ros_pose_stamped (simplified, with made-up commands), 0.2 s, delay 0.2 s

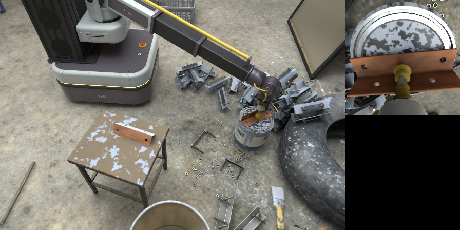R 842 -404 191, 0 0 -100, -78 -63 0, 40. Camera 516 -1194 1091, -7 64 -76, 100 10 -1
pose: {position: {x: 0.8419, y: -0.4041, z: 0.1909}, orientation: {x: 0.901, y: -0.433, z: -0.001, w: 0.002}}
gripper: {position: 0.0400}

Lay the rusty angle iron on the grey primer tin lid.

pose: {position: {x: 0.8225, y: -0.3937, z: 0.2679}, orientation: {x: 0.897, y: -0.431, z: 0.093, w: 0.006}}
